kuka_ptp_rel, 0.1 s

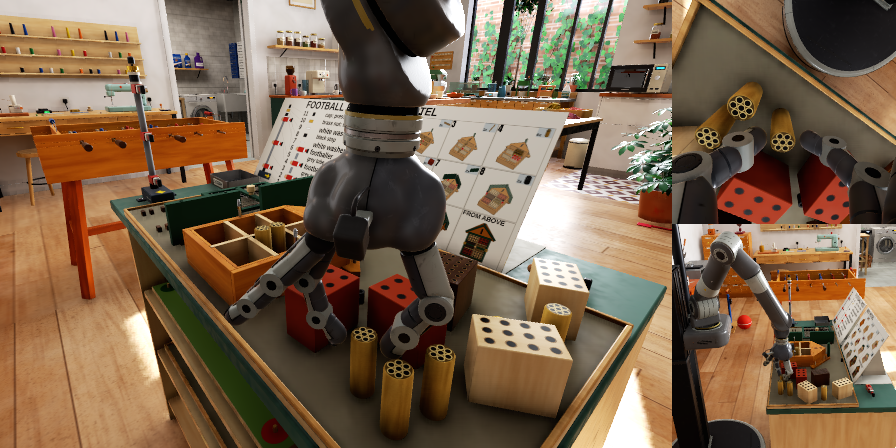R joints 59 38 38 131 -57 33 -105, 411 -148 86, -2 4 -100, -44 90 5, 33, tips 0 -30 175, 30 121 161, 0 27 178, -30 121 160. Torso joints 768. Camera 186 -328 309, 67 65 -36, 69 -72 0

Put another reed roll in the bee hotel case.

GRIP(34.4)
